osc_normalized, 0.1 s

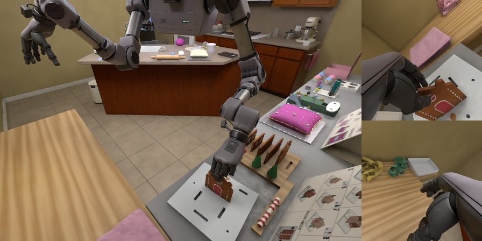R 550 -274 458, 9 2 -100, 23 -97 0, 96, tips 15 -12 123, 26 105 124, 5 106 125, -16 106 122, -40 102 103. L 452 385 124, 22 5 -97, -94 27 -20, 16, tips 15 -32 124, 22 -62 125, 5 -63 126, -12 -42 61, -27 -39 56. Base. Camera 855 456 630, -71 -40 -57, -48 88 -1

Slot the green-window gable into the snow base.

[0.000, 0.000, 0.000, 0.000, 0.000, 0.000, -1.00, 0.000, 0.000, 0.000, 0.000, 0.000, 0.000, 0.000, 0.000, 0.000, 0.000, 0.000, 0.000, 0.000, 0.000, 0.000, 0.000, 0.000, 0.000, 0.000, 0.000, 0.000, 0.66, 0.000, 0.000, 0.000, 0.000, 0.000, 0.000, 0.000, 0.000, 0.000, 0.000, 0.000, 0.000, 0.001, 0.003, 0.008, 0.000, 0.000, 0.000]
